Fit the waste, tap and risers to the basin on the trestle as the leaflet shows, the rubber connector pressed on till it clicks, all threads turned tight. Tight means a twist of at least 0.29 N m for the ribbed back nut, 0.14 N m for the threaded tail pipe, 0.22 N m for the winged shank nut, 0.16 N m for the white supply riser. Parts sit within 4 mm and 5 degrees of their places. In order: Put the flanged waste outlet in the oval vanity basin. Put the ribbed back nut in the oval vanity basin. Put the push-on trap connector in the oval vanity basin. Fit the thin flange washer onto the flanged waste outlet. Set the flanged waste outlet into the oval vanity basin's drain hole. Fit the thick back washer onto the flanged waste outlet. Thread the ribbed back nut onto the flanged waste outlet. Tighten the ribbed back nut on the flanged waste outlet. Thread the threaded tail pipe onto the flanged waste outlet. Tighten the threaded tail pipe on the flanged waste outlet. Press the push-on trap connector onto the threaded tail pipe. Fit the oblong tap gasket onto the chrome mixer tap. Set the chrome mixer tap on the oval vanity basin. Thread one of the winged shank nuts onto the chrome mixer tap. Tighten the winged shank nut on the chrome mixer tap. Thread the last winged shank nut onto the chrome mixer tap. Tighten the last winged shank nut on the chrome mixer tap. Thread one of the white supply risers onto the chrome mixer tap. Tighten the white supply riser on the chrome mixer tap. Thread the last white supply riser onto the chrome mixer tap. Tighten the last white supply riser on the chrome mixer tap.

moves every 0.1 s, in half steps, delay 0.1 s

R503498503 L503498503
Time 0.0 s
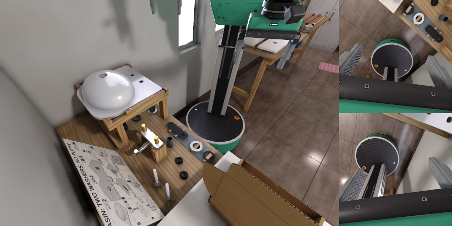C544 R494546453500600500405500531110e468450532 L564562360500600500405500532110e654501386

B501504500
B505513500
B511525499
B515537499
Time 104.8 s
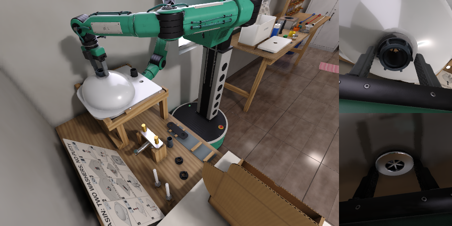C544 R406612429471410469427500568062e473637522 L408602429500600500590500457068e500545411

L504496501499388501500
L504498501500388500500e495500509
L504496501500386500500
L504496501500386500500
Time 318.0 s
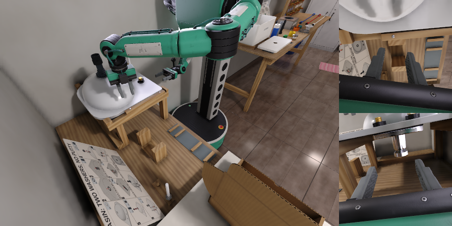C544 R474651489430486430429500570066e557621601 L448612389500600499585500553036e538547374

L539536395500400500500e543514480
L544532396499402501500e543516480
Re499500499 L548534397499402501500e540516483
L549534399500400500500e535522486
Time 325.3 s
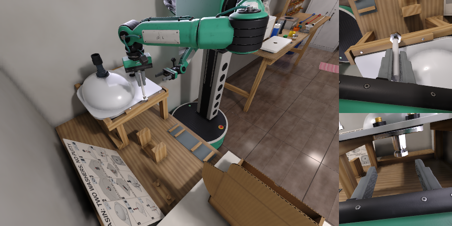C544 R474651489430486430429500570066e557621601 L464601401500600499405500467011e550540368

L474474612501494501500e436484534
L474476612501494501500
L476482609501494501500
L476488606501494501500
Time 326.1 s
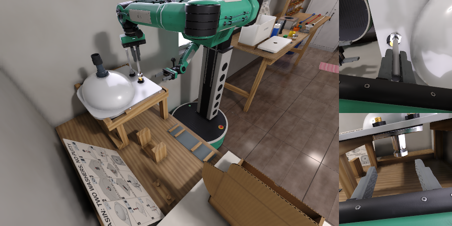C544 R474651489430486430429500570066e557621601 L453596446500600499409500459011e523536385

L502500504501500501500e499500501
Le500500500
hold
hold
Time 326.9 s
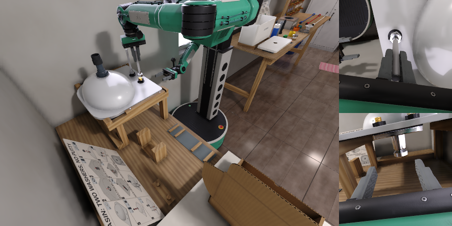C544 R474651489430486430429500570066e557621601 L453598448500600500409500459011e521536386

hold
L496508510
L491518519
L492518517
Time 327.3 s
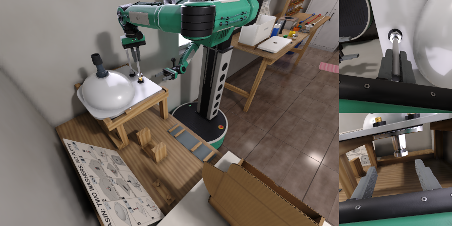C544 R474651489430486430429500570066e557620601 L452599449500600500409500459011e521537387

L496514510
L500512506
L503510503
hold
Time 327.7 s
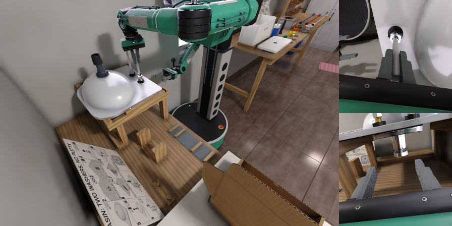C544 R474651489430486430429500570066e557620601 L451603451500600500409500459011e518539388

L501502501
hold
hold
L501502501500548500500
L503504500500598500500e501504499
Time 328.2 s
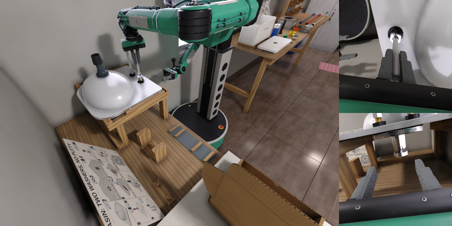C544 R474651489430486430429500570066e557621601 L451603451500600500409500459011e519539388

L503504500500614500500
L501504501500616500500
L503504500500616500500
L503504500500618500500e501504499
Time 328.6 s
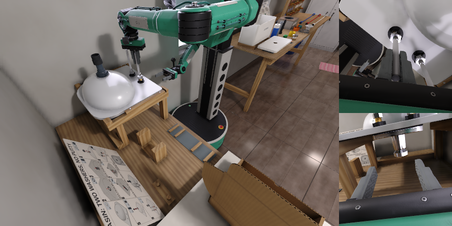C544 R474651489430486430429500570066e557621601 L451603451500600500407500537011e519541388

L503504500500618500500
L501502501500616500500
L501502501500616500500e501506499
L503502500500616500500
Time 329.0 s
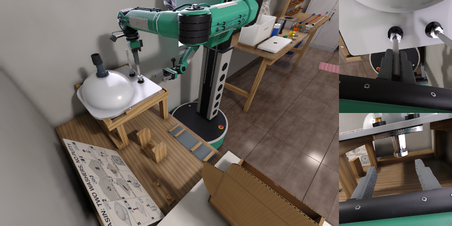C544 R474651489430486430429500570066e557621601 L451603451500600500471500596011e519542388

L503502500500618500500
L501502501500618500500e501504499
L501502501500616500500
L501502501500616500500
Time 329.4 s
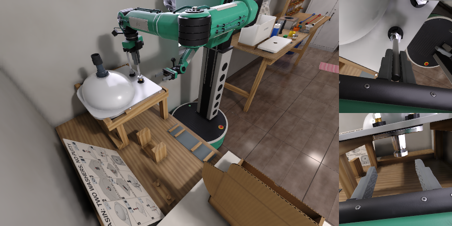C544 R474651489430486430429500570066e557621601 L451603451500600500556500583011e519543388

L501500501500616500500e501504499
Re496494499 L501500501500618500500
L501500501500618500500
L501498501500614500500
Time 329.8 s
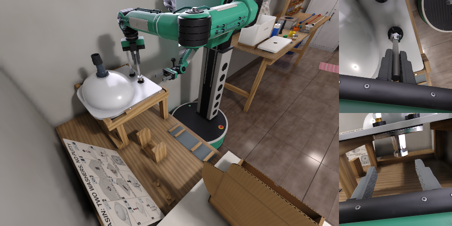C544 R474651489430486430429500570066e557621601 L451603451500600500600500508011e519543388

L501498501500614500500
L501496501501616499500e500502500
L501494501500616500500
L501494501500616500500
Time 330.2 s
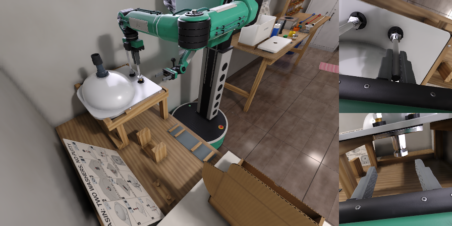C544 R474651489430486430429500570066e557621601 L451603451500600500569500428011e519545388

L501492501501614499500e500500500
L501490501500606500500e499494501
L501490501500566500500
L501490501500524500500
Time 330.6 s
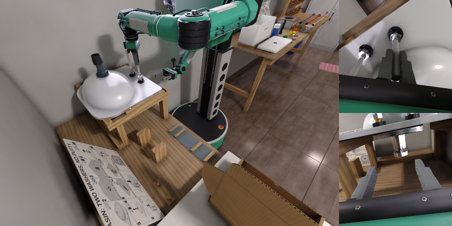C544 R474651489430486430429500570066e557621601 L451603451500600500490500401011e519545388

hold
hold
L501494501500450500510
L503498500500400500500
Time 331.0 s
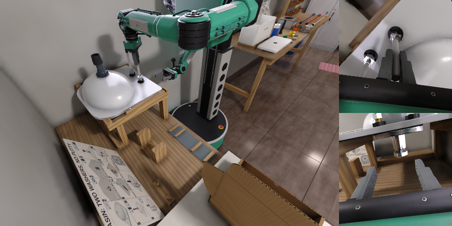C544 R474651489430486430429500570066e557621601 L451603451500600500479500402011e519545388

L503502500500384500500e499498501
L503504500500384500500
L503500500500386500500e499496501
L504500501501386499500
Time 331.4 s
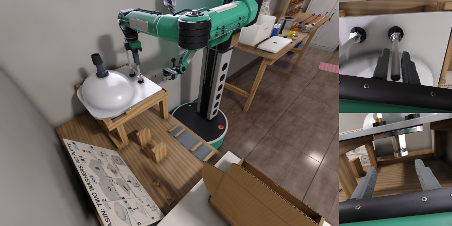C544 R474651489430486430429500570066e557621601 L451603451499600500548500413021e519545388

L503500503501384499500
L501500501499384499500e497494503
L501498501499384499500
L503496503500386500500
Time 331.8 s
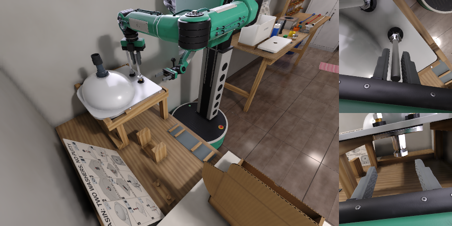C544 R474651489430486430429500570066e557621601 L451604451500600500600500494021e519545388

L504498501500386500500e499496501
L503498500500384500500
L501498501500384500500
L501500501500386500500e497494503
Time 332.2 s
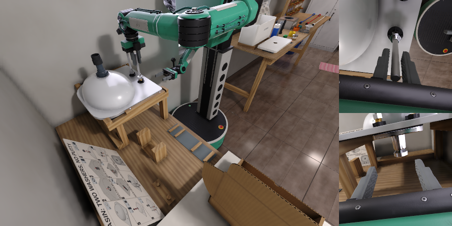C544 R474651489430486430429500570066e557621601 L451603451500600500568500573021e519544388

L501498501500384500500
L503498500500384500500
L503498500500384500500e499498501
L501498501500386500500
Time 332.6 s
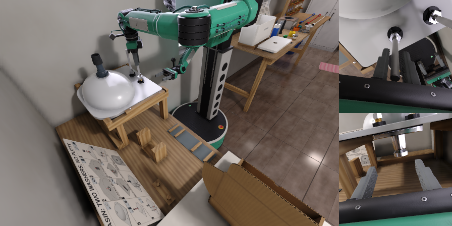C544 R474651489430486430429500570066e557621601 L451604451500600500486500599021e519543388

L501498501500386500500e497494503
L503498500500386500500
L503498500500384500500e499494501
L501498501500384500500
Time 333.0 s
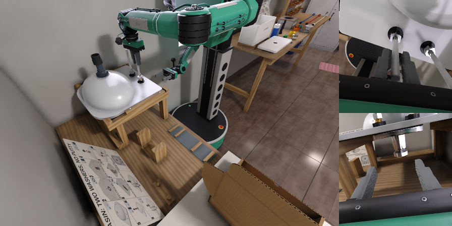C544 R474651489430486430429500570066e557621601 L451603451500600500414500551021e519542388

L501498501500384500500e497492503
L501500501500394500500
L503498500500436500500
L503498500500478500500
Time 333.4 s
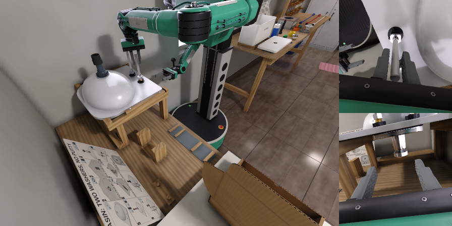C544 R474651489430486430429500570066e557620601 L451604451500600500405500468021e518540388

hold
hold
L503500503500550500479
L503500503500600500500e499504501
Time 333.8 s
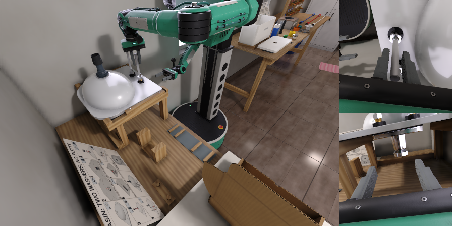C544 R474651489430486430429500570066e557620601 L451603451500600500409500459021e519540388

L501498501500614500500
L501498501500614500500
L501498501500616500500e501504499
L501498501500616500500
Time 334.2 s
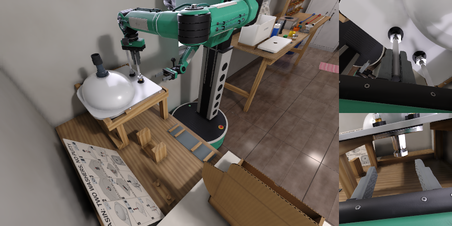C544 R474651489430486430429500570066e557621601 L451604451500600500408500538011e519542388

L501498501500614500500e501502499
L501498501500614500500
L501498501500616500500
L501498501500616500500e501504499
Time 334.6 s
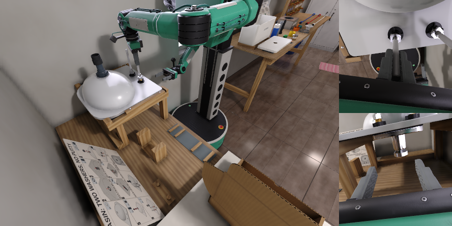C544 R474651489430486430429500570066e557621601 L451604451500600500471500596011e518543388

L501498501500616500500
L501498501500614500500
L501498501500614500500e501502499
L501498501500616500500
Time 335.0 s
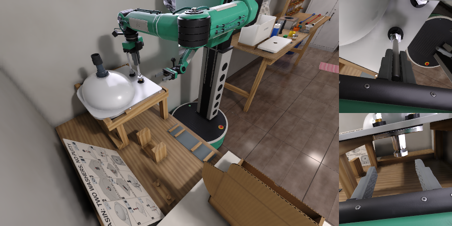C544 R474651489430486430429500570066e557621601 L451604451500600500556500583011e519544388

L501498501500616500500
L503498500500616500500e501504499
L503498500500616500500
L501498501500616500500e500500500
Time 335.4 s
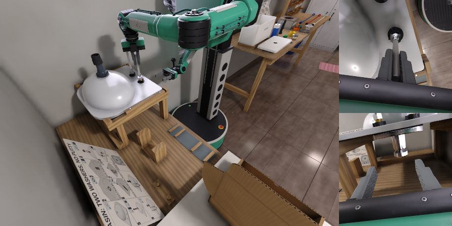C544 R474651489430486430429500570066e557621601 L451604451500600500600500508011e519545388

L501498501500614500500
L501498501500614500500
L503498500501616499500e500502500
L503498500500616500500
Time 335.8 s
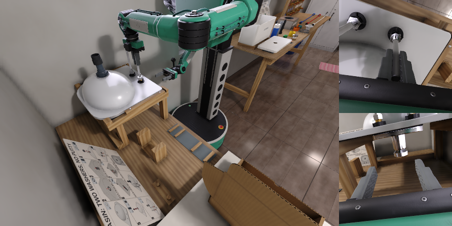C544 R474651489430486430429500570066e557621601 L451604451500600500569500427011e519546388

L501498501500614500500
L501498501500606500500e499500501
L503498500500566500500
L501498501500524500500
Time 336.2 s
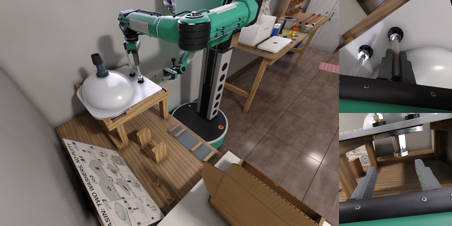C544 R474651489430486430429500570066e557621601 L451604451499600500490500401011e519546388

hold
hold
L503498500500450500510
L501500501500400500500
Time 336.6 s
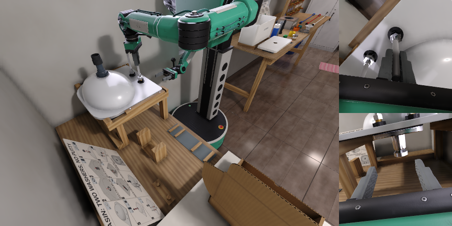C544 R474651489430486430429500570066e557621601 L451604451500600500479500402011e519546388

L501500501500386500500e499494501
L501498501500386500500
L504496501500384500500
L504498501500384500500
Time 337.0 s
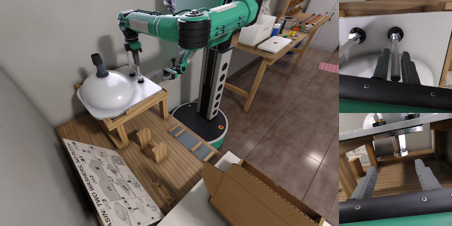C544 R474651489430486430429500570066e557621601 L451604451499600500557500418021e519545388

L501498501500384500500e499496501
L501500501500386500500
L501498501499386499500
L503498500500384500500e499494501
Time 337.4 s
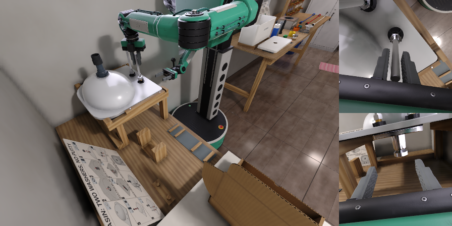C544 R474651489430486430429500570066e557621601 L451604451499600500598501482021e519545388

L503498500500384500500
L503498500500386500500
L501500501500386500500e499498501
L501498501500386500500
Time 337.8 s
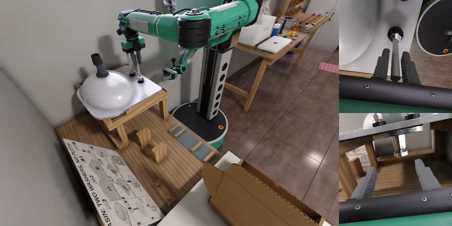C544 R474651489430486430429500570066e557621601 L451604451500600500568500573021e519545388

L501498501500384500500e499496501
L501498501500384500500
L501498501500386500500e499496501
L503498500500386500500
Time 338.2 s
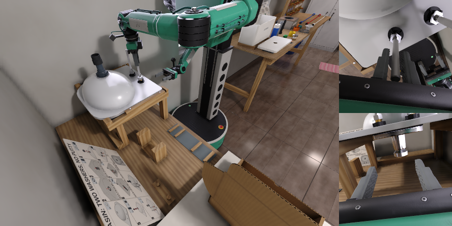C544 R474651489430486430429500570066e557621601 L451604451500600500485500599021e518544388

L503498500500384500500e500494500
L501498501500386500500
L501498501499386501500e499494501
L503498500499384501500
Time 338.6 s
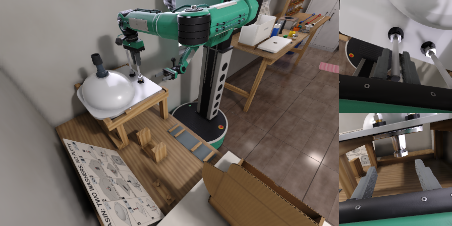C544 R474651489430486430429500570066e557620601 L451604451500600500414500551021e518543388

L503496500500384500500e504490498
L501498501500394500500
L503498503500434500500
hold
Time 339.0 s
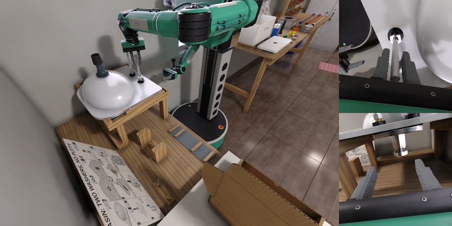C544 R474651489430486430429500570066e557622601 L451604451500600500405500468021e518541388

hold
L500498500500500500500
hold
L501498501500508500479
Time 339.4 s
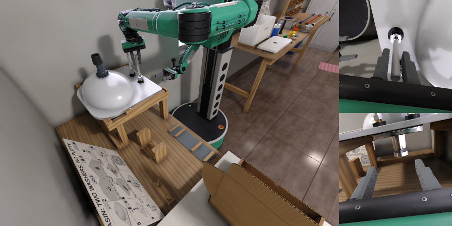C544 R474651489430486430429500570066e557621601 L451604451500600500409500459021e519541388

L504500501499550501500
L503500500500594503500
L501500501501612499500e501504499
L501500501500614500500
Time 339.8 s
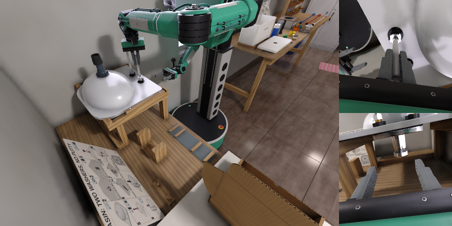C544 R474651489430486430429500570066e557621601 L451604451500600500400500495011e519542388

L501500501500614500500
L501500501501616499500
L503500500500616500500e501502499
L501500501500616500500
